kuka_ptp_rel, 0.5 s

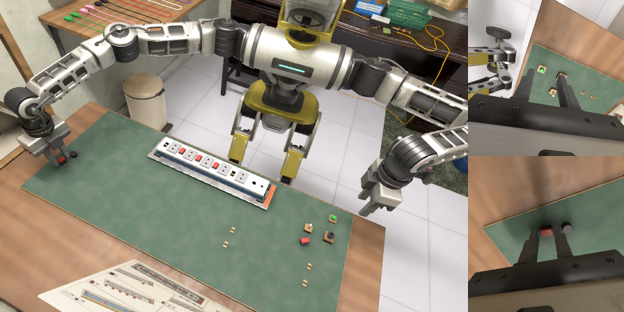R joints 92 59 -108 43 -78 80 -94, 486 -567 39, -1 0 -100, -98 21 1, 27. L joints 100 69 -91 120 -83 95 -35, 370 285 133, 0 0 -100, 100 7 0, 40. Torso joints 319. Base. Camera 824 10 728, -62 -11 -78, -31 94 11

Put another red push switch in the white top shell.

R: PTP_REL {A1 -0.34, A2 -0.17, A3 0.01, A4 -0.38, A5 0.14, A6 -0.20, A7 -0.05}
R: GRIP(0.0)
L: PTP_REL {A1 0.00, A2 -0.05, A3 0.00, A4 -0.03, A5 0.00, A6 0.01, A7 0.01}
